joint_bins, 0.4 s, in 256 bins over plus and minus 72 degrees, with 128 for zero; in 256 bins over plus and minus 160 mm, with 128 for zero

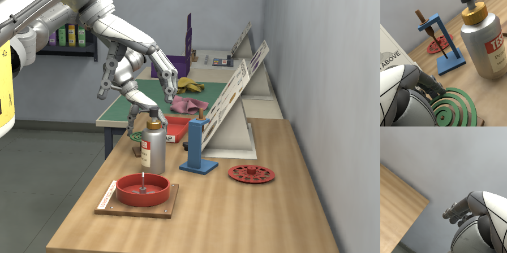R joints 61 85 -20 111 -96 94 -140, 524 -331 362, 0 0 -100, 100 1 0, 104, tips 9 -10 133, 25 112 135, 7 113 135, -11 113 131. L joints 79 101 -102 126 -117 26 -136, 455 346 65, -1 -8 -100, -96 27 -1, 93, tips 10 3 134, 25 -104 136, 6 -108 136, -11 -104 132. Torso joints 706. Base. Camera 655 -1253 577, -3 96 -29, 100 4 3

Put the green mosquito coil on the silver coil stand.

128 128 128 128 128 128 128 255 128 128 128 128 128 128 128 128 128 128 128 128 130 130 129 129 133 131 125 193 128 128 128 128 128 128 128 128 128 128 128 128 128 128 128 128
